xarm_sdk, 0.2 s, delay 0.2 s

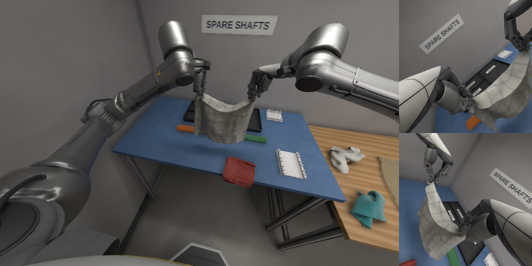R 642 -97 375, 12 8 -99, 81 57 14, 0, tips 20 57 129, 27 61 136, 5 57 135, -11 53 132. L 642 120 376, 14 -2 -99, -97 18 -14, 0, tips 17 -43 134, 26 -53 135, 5 -50 135, -11 -51 132. Base. Head 12 44. Camera 130 15 637, 70 15 -70, 21 -98 0
right.set_servo_cartesian([641.9, -97.4, 375.3, 171.8, -0.1, 125.0])
right.set_gripper_position(0)
right.move_thumb(20.1, 57.5, 129.3)
right.move_index(26.8, 61.1, 136.1)
right.move_middle(5.2, 57.5, 135.4)
right.move_ring(-10.9, 53.0, 131.6)
left.set_servo_cartesian([642.4, 120.1, 375.6, -172.0, 0.2, -100.2])
left.set_gripper_position(0)
left.move_thumb(17.3, -42.6, 133.6)
left.move_index(25.6, -53.2, 135.5)
left.move_middle(5.2, -50.4, 135.0)
left.move_ring(-11.1, -51.5, 131.6)
base.move(0.0, 0.0, 0.0)
head.move(12.0, 44.1)

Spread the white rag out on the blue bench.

right.set_servo_cartesian([646.4, -95.9, 373.0, 172.1, -0.1, 125.0])
right.move_thumb(22.1, 81.1, 114.3)
right.move_index(20.4, 36.7, 123.9)
right.move_middle(6.2, 46.7, 129.5)
right.move_ring(-10.9, 52.9, 131.6)
left.set_servo_cartesian([646.5, 120.8, 373.0, -171.9, -0.2, -100.2])
left.move_thumb(22.2, -80.2, 113.5)
left.move_index(18.3, -29.2, 123.1)
left.move_middle(5.5, -39.4, 128.5)
left.move_ring(-11.1, -52.5, 131.6)
base.move(-24.9, 4.3, -2.3)
head.move(11.8, 44.2)
